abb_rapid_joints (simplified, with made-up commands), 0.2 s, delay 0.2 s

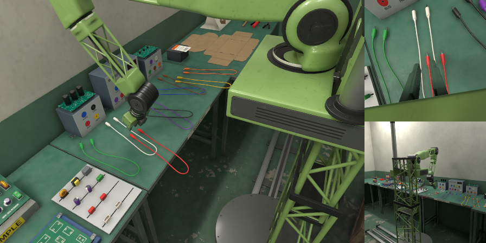R joints -14 76 135 13 -59 14, 649 98 73, 49 -8 -87, -17 -99 0, 22. Torso joints 979. Base. Camera 39 679 790, 39 -65 -65, -88 -47 -5
MoveAbsJ [-14.0,76.0,134.8,13.1,-59.1,14.0], v10, fine, tool0;
g_MoveTo 22.2;
Set_torso [979.3];
Set_base [0.0,0.0,0.0];

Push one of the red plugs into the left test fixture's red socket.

MoveAbsJ [-14.7,77.8,133.0,16.0,-58.6,16.4], v60, fine, tool0;
